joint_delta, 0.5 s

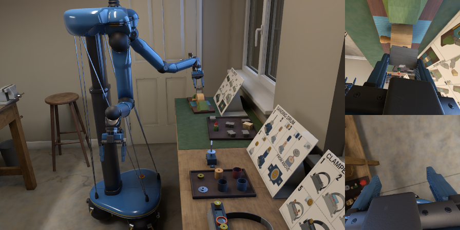R joints 92 -8 115 -1 -82 3, 60 -612 82, -4 -42 -91, -100 9 0, 94. L joints 33 37 61 36 -111 66, 574 389 149, 8 -60 -79, 100 3 8, 53. Torso joints 727. Base. Camera 368 -1791 765, -1 93 -37, 100 -1 -3

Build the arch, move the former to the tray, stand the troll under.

L508508471488505533490
